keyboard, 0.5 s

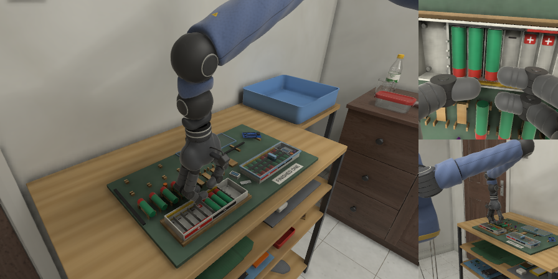R -7 462 529, 8 99 8, -73 11 -67, 15, tips 0 -20 158, 15 18 160, -15 18 160. Base. Camera 520, 0 50 87, 100 -1 0

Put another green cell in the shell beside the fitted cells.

> a43 f3 w59 k11 j12 B 0 0 0.1
